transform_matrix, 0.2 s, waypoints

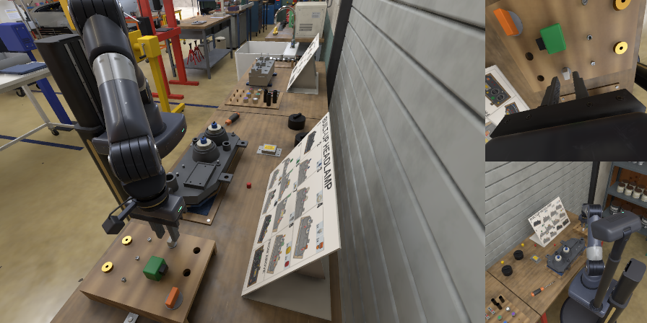R 393 -444 958, 0 1 -100, -100 2 0, 28. Base. Camera 649 -701 1417, -20 76 -63, 97 23 -3
matrix: -0.024 -1.000 0.001 0.393 -1.000 0.024 0.006 -0.444 -0.006 -0.001 -1.000 0.958; gripper: 0.028
base: 0.000 0.000 0.000

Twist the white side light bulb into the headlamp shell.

matrix: -0.029 -1.000 0.004 0.393 -1.000 0.029 0.003 -0.444 -0.003 -0.004 -1.000 0.945
